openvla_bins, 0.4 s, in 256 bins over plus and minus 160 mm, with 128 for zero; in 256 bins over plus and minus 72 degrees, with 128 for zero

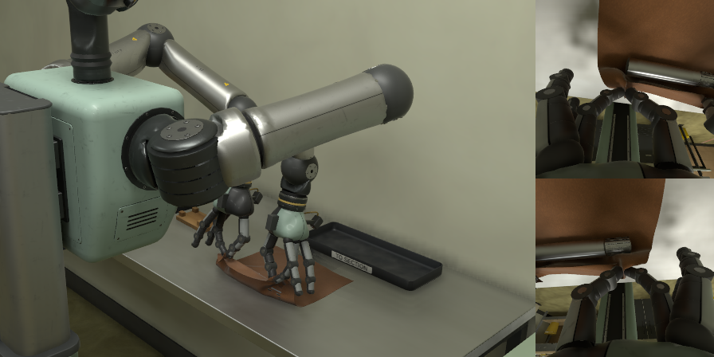R 19 202 1493, -20 97 16, 69 26 -68, 0, tips 0 -11 145, 23 78 145, 0 5 147, -23 87 142. L -90 160 1597, -17 98 14, 77 22 -59, 0, tips 0 9 145, 23 -77 145, 0 -8 147, -23 -77 146. Base. Camera 759, 1 -94 -34

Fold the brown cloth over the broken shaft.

143 128 141 116 123 141 0 128 128 128 128 128 128 128 128 128 128 128 128 142 128 143 114 124 138 0 128 128 128 128 128 128 128 128 128 128 128 128 128 128 128
